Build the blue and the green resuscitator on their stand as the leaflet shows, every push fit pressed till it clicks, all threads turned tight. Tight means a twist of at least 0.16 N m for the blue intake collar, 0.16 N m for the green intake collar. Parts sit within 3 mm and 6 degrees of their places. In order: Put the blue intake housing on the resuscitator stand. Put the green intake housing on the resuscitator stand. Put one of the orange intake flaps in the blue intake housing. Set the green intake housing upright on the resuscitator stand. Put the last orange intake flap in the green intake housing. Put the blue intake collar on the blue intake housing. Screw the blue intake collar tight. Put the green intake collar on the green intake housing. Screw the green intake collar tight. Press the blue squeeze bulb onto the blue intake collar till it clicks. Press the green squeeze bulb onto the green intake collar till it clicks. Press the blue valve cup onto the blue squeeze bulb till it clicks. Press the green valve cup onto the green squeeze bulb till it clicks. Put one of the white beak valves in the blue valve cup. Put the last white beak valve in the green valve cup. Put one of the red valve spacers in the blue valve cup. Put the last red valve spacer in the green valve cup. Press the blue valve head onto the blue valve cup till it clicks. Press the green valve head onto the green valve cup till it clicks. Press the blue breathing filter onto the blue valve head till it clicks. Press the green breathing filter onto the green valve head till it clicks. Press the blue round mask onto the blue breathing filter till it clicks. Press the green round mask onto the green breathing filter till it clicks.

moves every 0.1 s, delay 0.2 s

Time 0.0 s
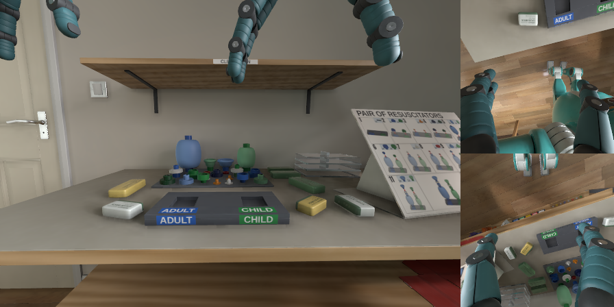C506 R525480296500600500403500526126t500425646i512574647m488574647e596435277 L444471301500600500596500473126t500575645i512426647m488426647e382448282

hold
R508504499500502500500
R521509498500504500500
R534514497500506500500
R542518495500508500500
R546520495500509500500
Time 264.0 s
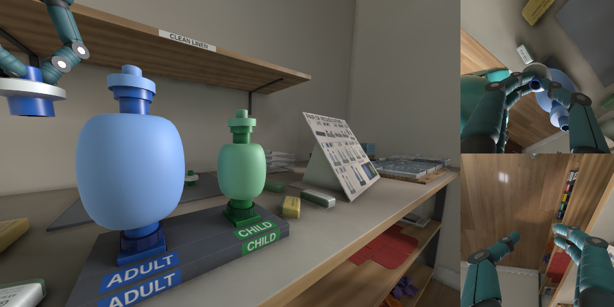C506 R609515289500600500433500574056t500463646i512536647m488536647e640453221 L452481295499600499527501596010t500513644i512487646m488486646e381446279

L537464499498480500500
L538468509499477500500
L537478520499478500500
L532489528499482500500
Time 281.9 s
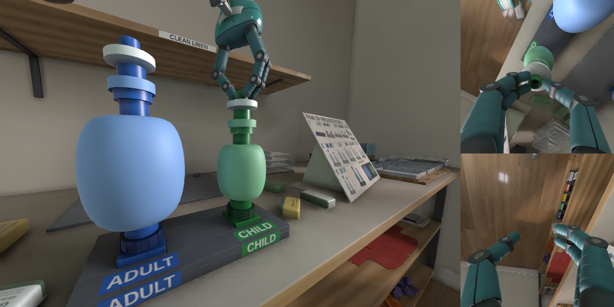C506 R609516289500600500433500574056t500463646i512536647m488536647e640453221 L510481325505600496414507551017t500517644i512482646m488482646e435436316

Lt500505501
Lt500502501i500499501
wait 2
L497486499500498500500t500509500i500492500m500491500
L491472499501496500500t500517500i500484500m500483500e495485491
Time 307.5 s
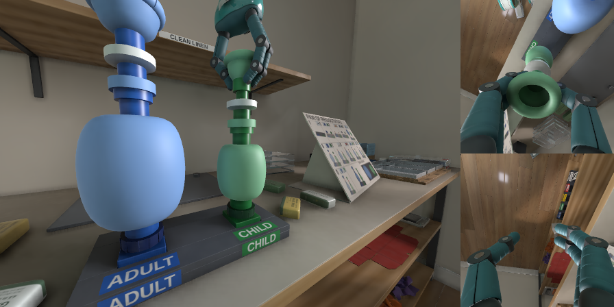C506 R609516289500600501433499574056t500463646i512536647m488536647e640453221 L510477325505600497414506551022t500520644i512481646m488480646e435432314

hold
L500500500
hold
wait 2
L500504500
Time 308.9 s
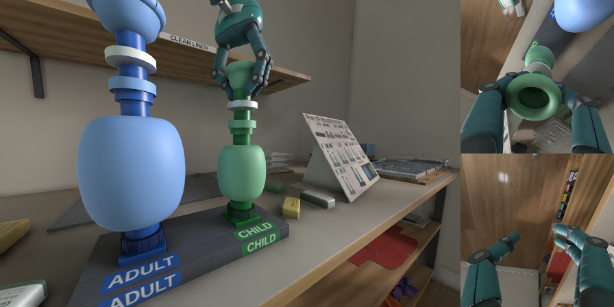C506 R609516289500600501433499574056t500463646i512536647m488536647e640453221 L511481325507600497414507551021t500519643i512482645m488481645e434435315

L499512502
L499505501
L500500501
L500496500
L500495500
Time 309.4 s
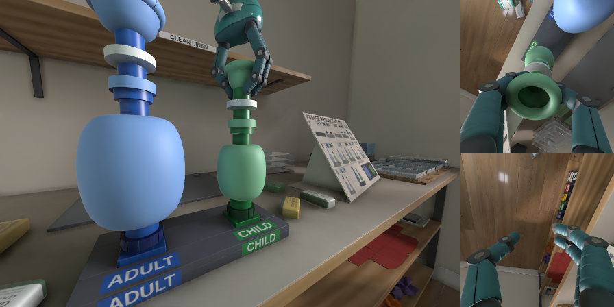C506 R609516289500600500433500574056t500463646i512536647m488536647e640453221 L510480325506600496414507551021t500519643i512482645m488480645e434434315

hold
hold
hold
L500501500
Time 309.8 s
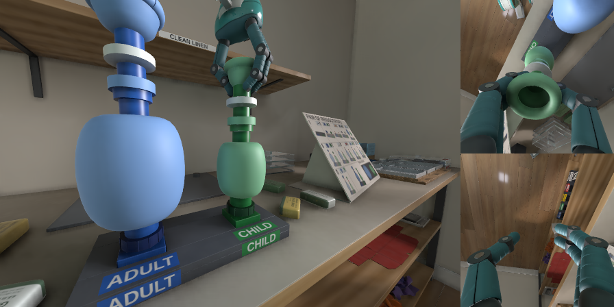C506 R609516289500600501433499574056t500463646i512536647m488536647e640453221 L510479325505600496414507551021t500520643i512482645m488480645e435434314

L500503500t500474488i500521492m500521492
Lt500491497i500507498m500507498
Lt500501500i500499500m500499500
Lt500502500i500498500m500498500
Lt500502500i500497500m500497500
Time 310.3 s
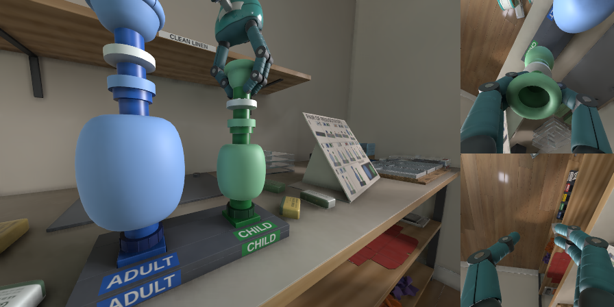C506 R609516289500600501433499574056t500463646i512536647m488536647e640453221 L510480325505600496414506551023t500521644i512481646m488480645e435434315

Lt500503500i500497500m500497500
Lt500514501i500485501m500486501
Lt500522501i500476500m500479500
Lt500523501i500476501m500477501
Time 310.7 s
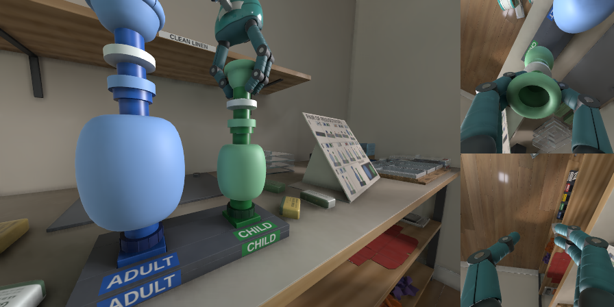C506 R609516289500600500433500574056t500463646i512536647m488536647e640453221 L510480325505600496414506551031t500524644i512477646m488476646e435434315

hold
hold
Lt500503500
hold
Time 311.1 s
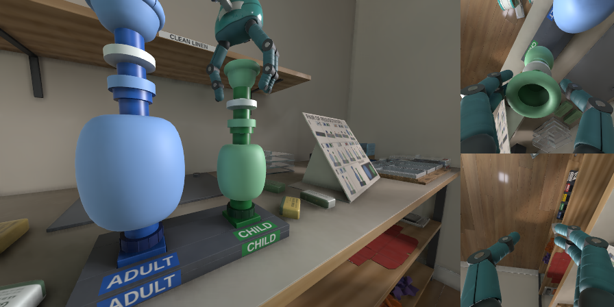C506 R609516289500600500433500574056t500463646i512536647m488536647e640453221 L510480325505600496414506551078t500548645i512452647m488453647e435434315

hold
L500485500t500508500i500492500m500492500
L500469500t500510500i500490500m500490500
L501459501
L503457503
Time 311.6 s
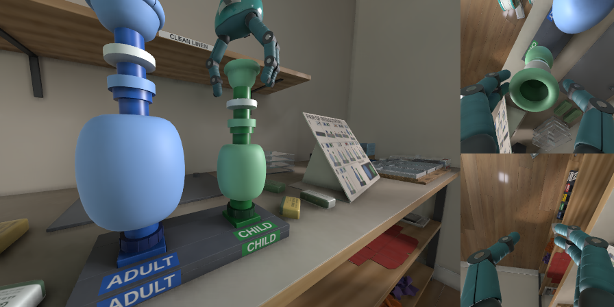C506 R609516289500600500433500574056t500463646i512536647m488536647e640453221 L510475325505600496414507551089t500554646i512447647m488448647e435433314

L509466511
L516481520500501500500
L523496531
L526506537
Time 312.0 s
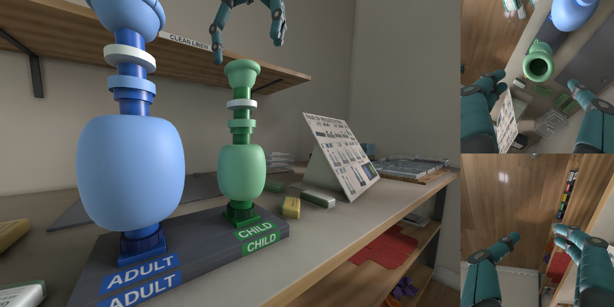C506 R609516289500600501433500574056t500463646i512536647m488536647e640453221 L513459329505600496414507551100t500559645i512442647m488442647e441427312

L524511533
L519511525501499500500
L510506513
L503502504
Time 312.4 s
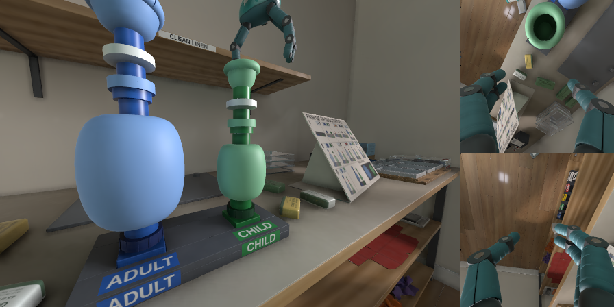C506 R609516289500600500433500574056t500463646i512536647m488536647e640453221 L524462342505600495415507552100t500559645i512442647m488442647e457429313

hold
hold
hold
hold
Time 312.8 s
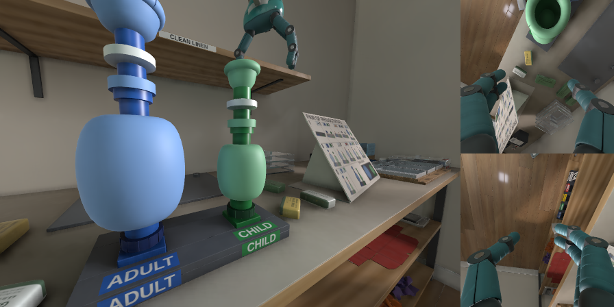C506 R609516289500600500433500574056t500463646i512536647m488536647e640453221 L525463345505600496414506551100t500559645i512442647m488442647e461430313

hold
hold
hold
hold
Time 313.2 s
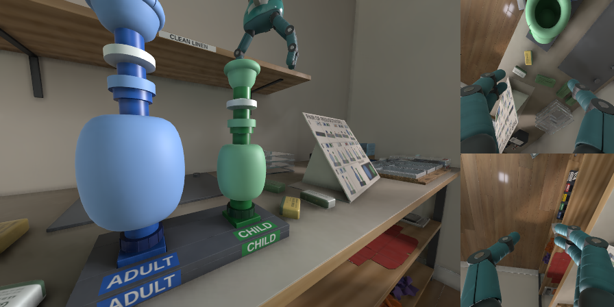C506 R609516289500600500433500574056t500463646i512536647m488536647e640453221 L525463345505600496414506551100t500559645i512442647m488442647e461430313

hold
hold
hold
hold
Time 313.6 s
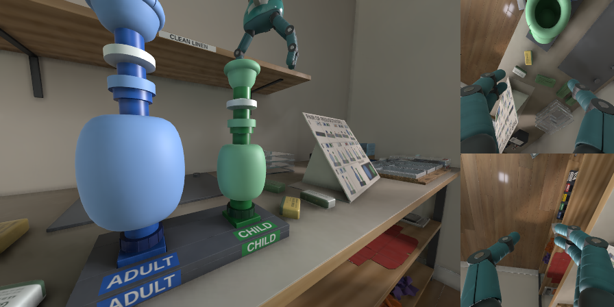C506 R609516289500600500433500574056t500463646i512536647m488536647e640453221 L525463345505600496414506551100t500559645i512442647m488442647e461430313

done
